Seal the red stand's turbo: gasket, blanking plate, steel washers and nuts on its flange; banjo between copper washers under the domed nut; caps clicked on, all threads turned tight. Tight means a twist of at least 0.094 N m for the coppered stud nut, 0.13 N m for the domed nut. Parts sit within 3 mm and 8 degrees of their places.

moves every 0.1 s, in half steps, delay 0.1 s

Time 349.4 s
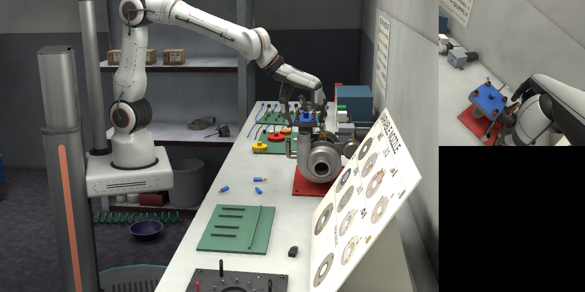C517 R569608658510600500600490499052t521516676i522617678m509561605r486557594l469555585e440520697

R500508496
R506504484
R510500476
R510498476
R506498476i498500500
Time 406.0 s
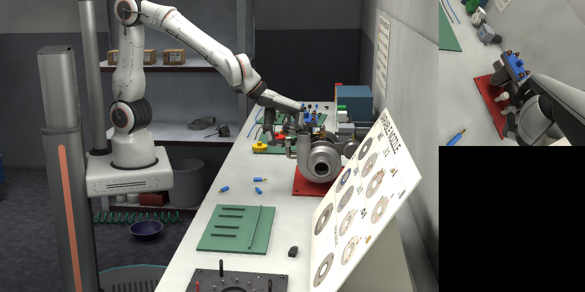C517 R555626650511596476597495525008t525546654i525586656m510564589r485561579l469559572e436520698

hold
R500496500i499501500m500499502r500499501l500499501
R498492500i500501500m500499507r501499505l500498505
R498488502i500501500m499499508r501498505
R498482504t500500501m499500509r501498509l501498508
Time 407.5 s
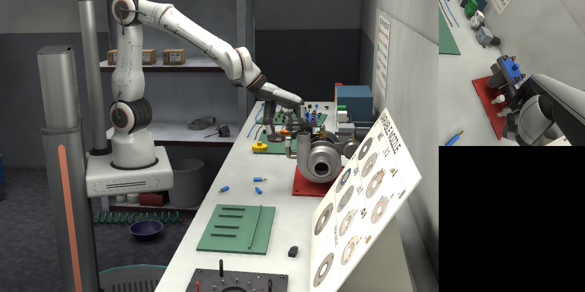C517 R555621651511596476597495525007t525547655i525587657m509562605r486557594l469555585e434519699

Rt500504500i501494500
Ri501494500
Rt500503500i500495500
Rt500503500i500494500
Rt500504500i500500499
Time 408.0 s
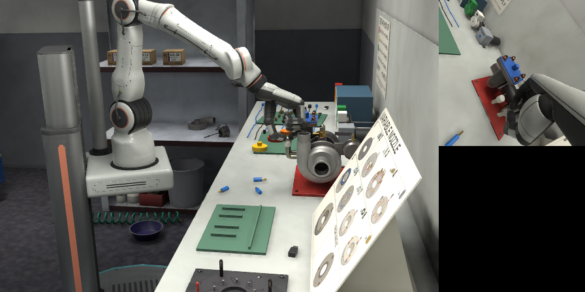C517 R555621651511596476597495525000t525553655i526578657m509562605r486557594l470556585e434519699

Rt500504500
R500500500t500504500i500502500
Rt500505500
Rt500503498i500496499m500499499r500500499l500500499
Rt501507496i501491496m500500495r500500496l500500496
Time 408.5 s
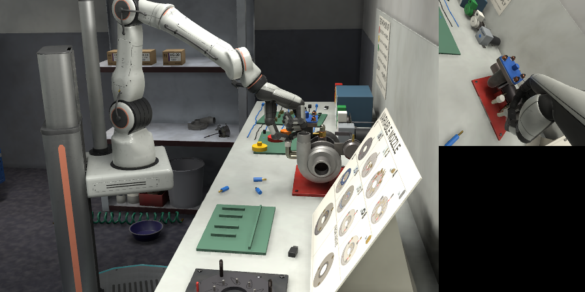C517 R555621651511596476597495525000t525559655i526579657m509562605r486557594l470556585e434519699

Rt501511493i502486493m500499495r500500496l501500496
Rt502513493i503487493m500500495r500500496l501501496
R498502502m500500496r500500496l501501496
R498506502i502488493m500500496r500501496
R500510500m500500496r500501496l500501497
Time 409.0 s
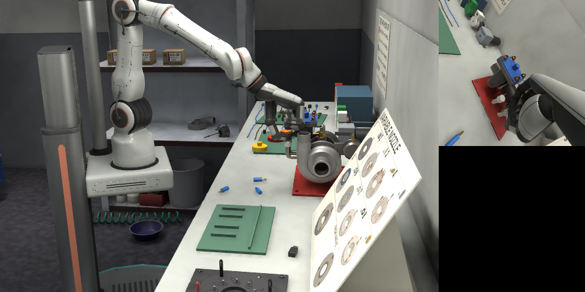C517 R555622651511596476597495525000t525560654i529575655m509562598r486557587l470557578e434519699

R500516498m500500496r500501496l500501497
R500522496m500500496r500501496l500501497
R500526496m500500496r500501496l500501497
R500530496i502489495m500501497
R500532496m500501497r499502498l500501498
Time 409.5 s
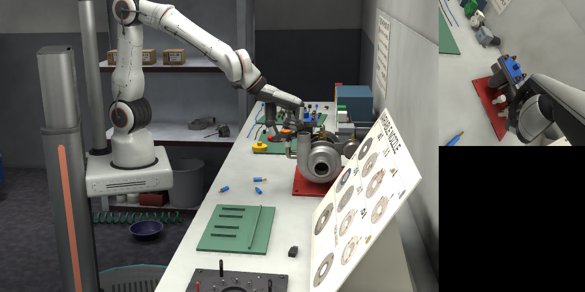C517 R555623651512596476597494525000t525559652i527574653m509562591r486558581l469559574e435519698

Rm500502498
Rr499502499
hold
Rr500501499
Ri502489496
Rt501507497i501494498m500500503r500499502l501499502
R500532496t500496501i499504502m500497509r500498506l501497507
Rt499489503i498511504m499498514r500497512l501498508
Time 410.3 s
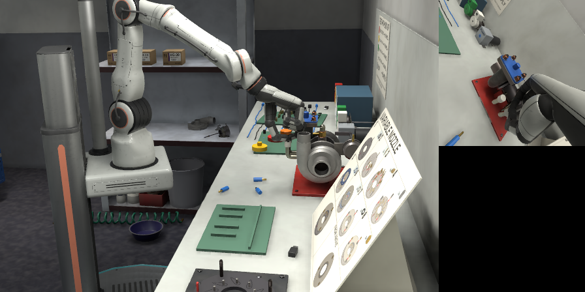C517 R555623651511597477597494525000t525559651i527574653m509564591r486560581l469559573e435519698

Rt499488504l501498509
R498528498t499486506i498512506m499500507r500499506
Rt499485507i497513507m500500503r500500503
Rt499484508i497515508m500500502l500500502
R498526500t499483509i496516509
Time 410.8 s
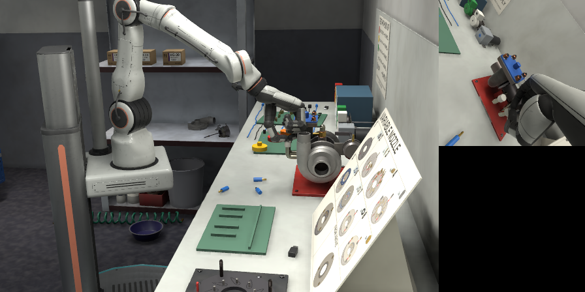C517 R556623651512597477597494524000t525555649i527578651m509561604r486557593l470556584e435519698

R496516502t499483509i496516509
R492500504t500483510i500501500
R486482504500500500500t500482510i501494497
R478462506t500488507i501493497
R464434522502502498500t500506498
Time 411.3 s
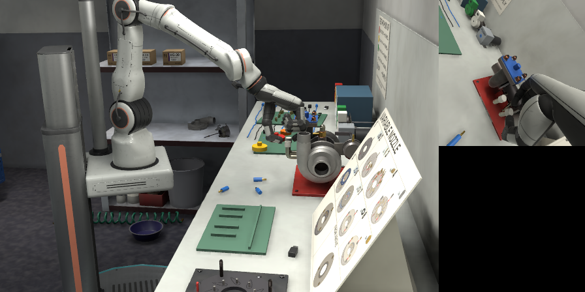C517 R554622651510597477597495524017t524538659i524591658m509561605r486557594l469556585e433519699

R450430548504504500500t500511495
R455456582504504502500t500510495
R469490610504504504500
R485518624506504504500
R493528624508504504500
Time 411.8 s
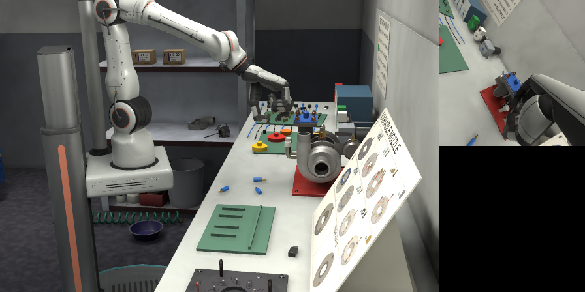C517 R544610672510597479598494521007t524546655i525587657m509561605r486557594l469556585e413520708

R497536620508504502500
R499540618508504502500
R501540614508504502500
R503538608508504500500
R503538602510506500500
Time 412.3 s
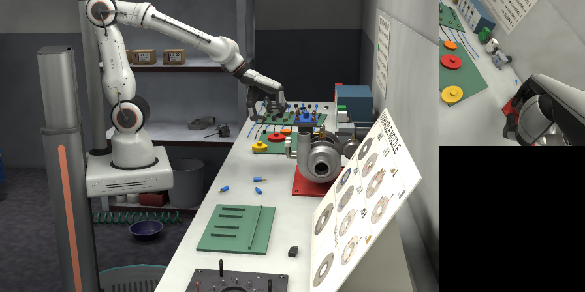C517 R544620703507598484599495516007t524547654i525587657m509561605r486557594l469556585e412520703

R503540598510506500500
R505540598508504500500
R505540602508504502500
R505542608510504502500
R505544612510504500500
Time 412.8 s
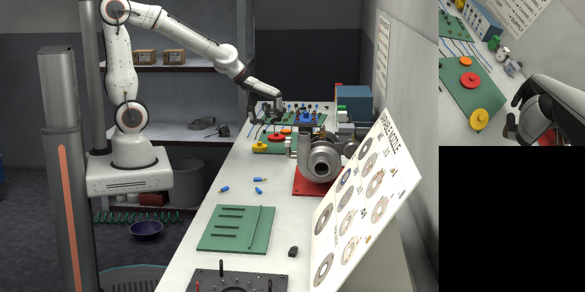C517 R545630728506599488599495511007t524547654i525587657m509561605r486557594l469556585e421519702

R505546614510504500500
R505544616510506500500
R505542618508506500500
R503538618508504500500
R501534616508504500500
